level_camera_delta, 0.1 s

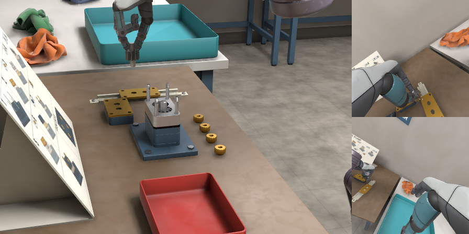R 57 140 1795, 0 100 0, -99 0 -13, 119, tips 21 -14 152, 30 130 154, 6 130 155. L -106 427 1436, -2 100 -1, 97 2 25, 0, tips 21 -45 153, 24 -72 155, 9 -56 79. Camera 585, 0 40 92, 100 -1 0

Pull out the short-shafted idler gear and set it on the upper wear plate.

R500500499500500500500 L497524509500500501500t502488497i502512496m500500500
